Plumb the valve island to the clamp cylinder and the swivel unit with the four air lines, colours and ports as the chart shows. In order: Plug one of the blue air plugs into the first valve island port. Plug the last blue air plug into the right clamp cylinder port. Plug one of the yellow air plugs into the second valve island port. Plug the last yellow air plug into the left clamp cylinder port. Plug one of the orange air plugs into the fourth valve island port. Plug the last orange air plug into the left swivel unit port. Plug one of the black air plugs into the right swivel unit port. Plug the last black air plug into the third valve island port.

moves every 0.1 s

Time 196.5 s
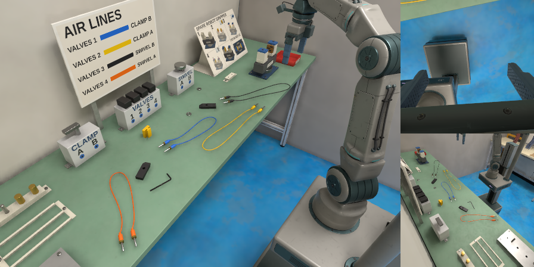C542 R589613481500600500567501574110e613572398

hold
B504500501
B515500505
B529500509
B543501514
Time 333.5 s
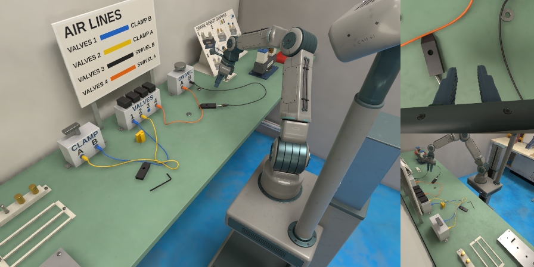C542 R527681543464593505511499599027e590595470

R535505465499482501500
R526505475499487501500
R517504484499491501500
R509502491499495500500
R504501496
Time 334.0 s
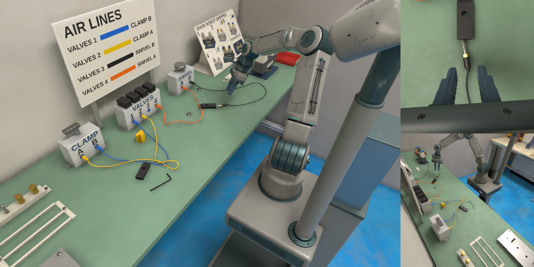C542 R539683531462593496490500599027e601592463

hold
hold
hold
R498508500500498500500
R496516500500497500500
R494526500500496500500
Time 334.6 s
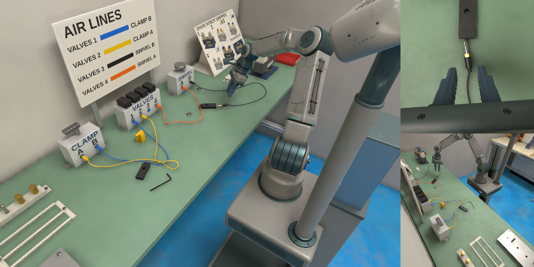C542 R538687530462593495487500599027e601594465

R493531500500495500500
R493531499500496500500
R494527499501497500500
R496519499
R498512500500500500500
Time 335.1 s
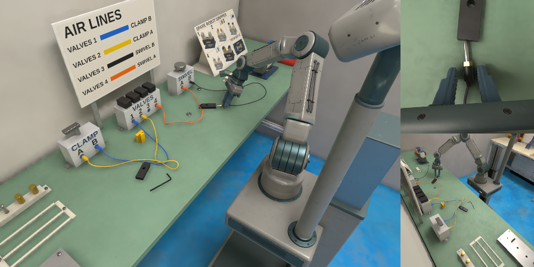C542 R535701530463593493480499598027e600601473

R499506500
hold
hold
R500501500500500500472
hold
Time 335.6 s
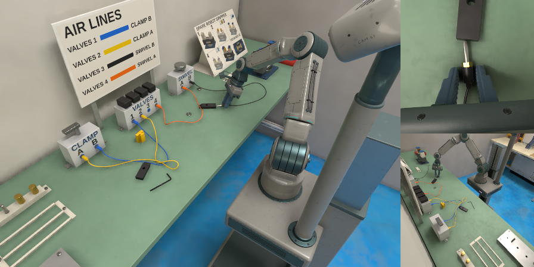C542 R535703530463593493481500598014e600601473

hold
hold
R500500501
R500495501
R502488501
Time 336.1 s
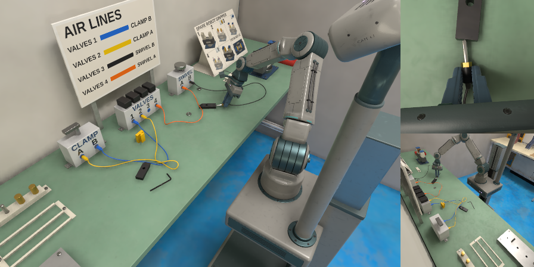C542 R535701530463593493481500598012e600601473

R504478500
R506471501
R506470501
R505475500
R503483500
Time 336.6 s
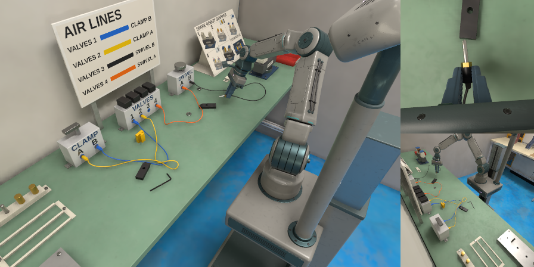C542 R538688531463593493481499598012e600595467

R501489501
R500495501
hold
hold
R492499496500503500500
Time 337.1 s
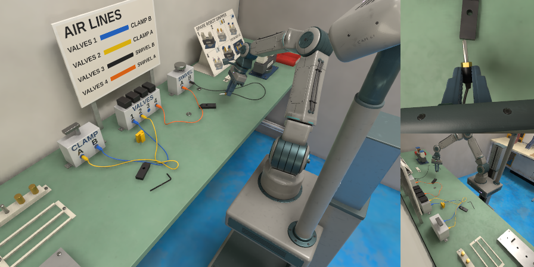C542 R538686531463593493482500598012e600595466

R482498491500507499500e492493495
R467497484500511499500
R455496478500515499500
R447496474501517499500
R445497473501517499500
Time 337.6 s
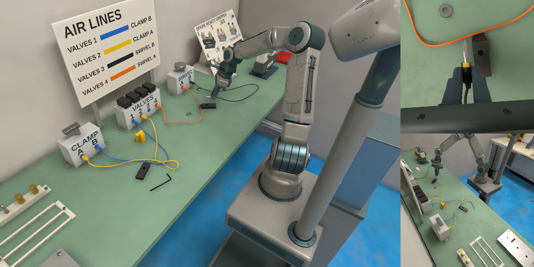C542 R516684520464593503507500600012e588588460

R445498473500517499500
R445498473500516499500
R445498473500515499500
R445499473500515499500
R445501474500515499500
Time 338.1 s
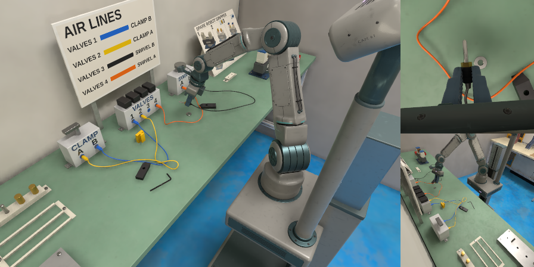C542 R486684506469594512535500594012e566583453

R445502474499516500500
R447506475499517500500
R450511480500516499500
R458518490500511500500
R468522500500506500500
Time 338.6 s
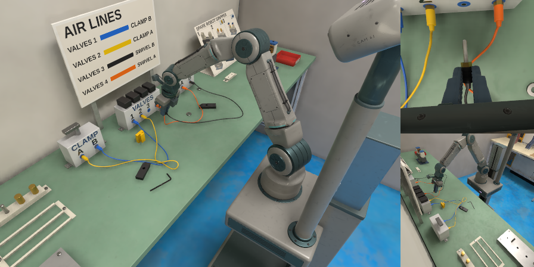C542 R460691496474595518558500582012e543588449

R481519506
R489512505500501500500
R496505503
hold
hold
hold
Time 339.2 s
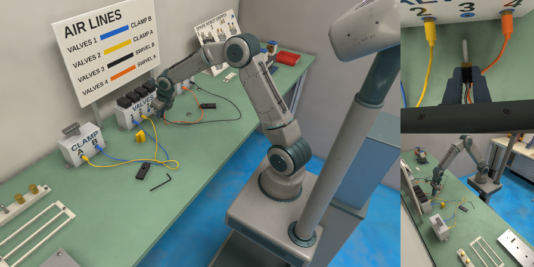C542 R455695498475595519559500581012e536592451

R496501505
R492502510
R489502512
R488501512
R488501511
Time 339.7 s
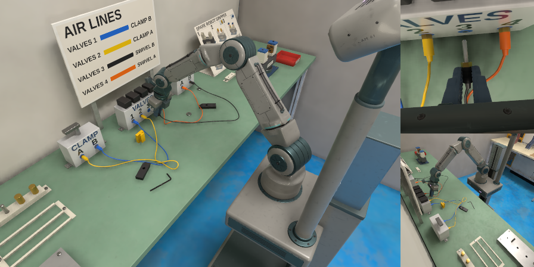C542 R451696503475595519559500581012e533596455

R489501509
R489500508
R488499508
R488498508
R487498508
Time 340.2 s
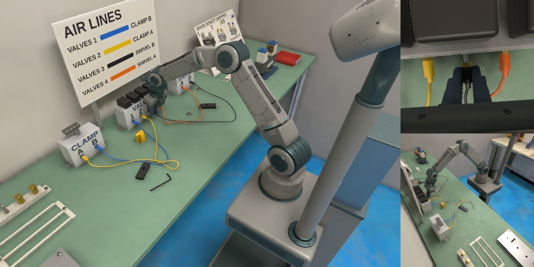C542 R446696507476595518559500581012e529602458

R487498509501500502500
R485499510
hold
hold
R495498503
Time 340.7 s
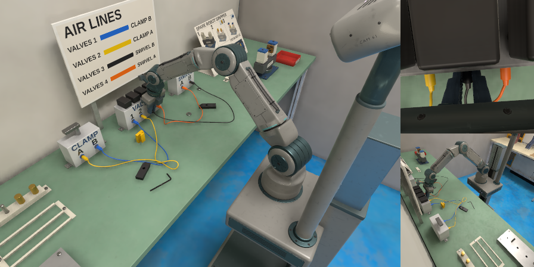C542 R444696509476595518560500580012e527604459

R498498501
R500498499
R502498498
hold
hold
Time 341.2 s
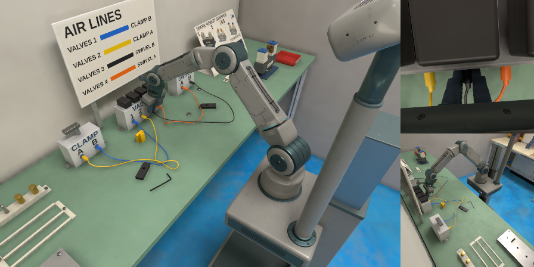C542 R444696509475595519559500580012e528602458

R502498498500499500515
hold
hold
hold
R500499500
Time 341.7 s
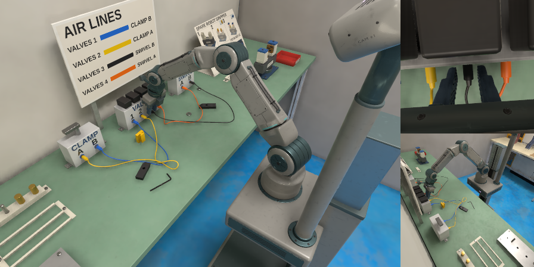C542 R444696508474595519559500581027e529602458

R503493498e506496500
R507484495e511489497
R515471490e518479489
R521462484
R527458480
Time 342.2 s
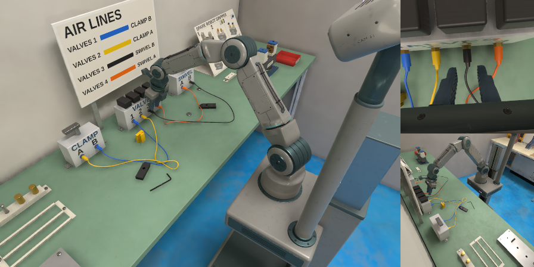C542 R450684504474595519559500581027e536594453

R530460479
R528467481
R522474484
R515483490
R509489494
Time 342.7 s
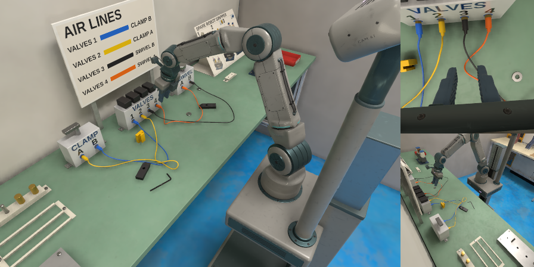C542 R463668495474595519559500581027e549581442

R504495497
hold
hold
hold
hold
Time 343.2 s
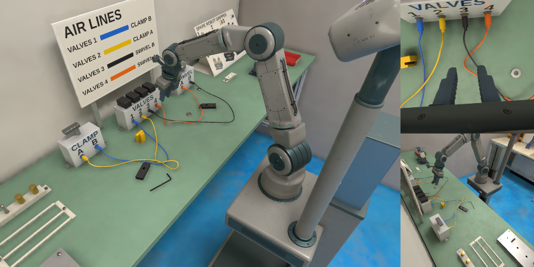C542 R464667494474595519559500581027e550581441

hold
hold
hold
hold
hold
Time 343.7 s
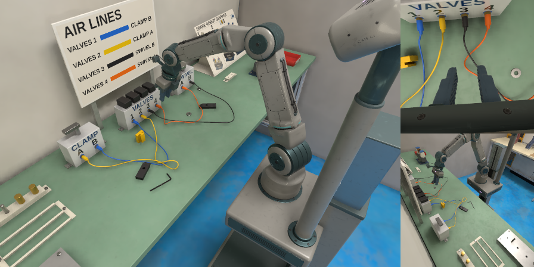C542 R464667494474595519559500581027e550581441

done
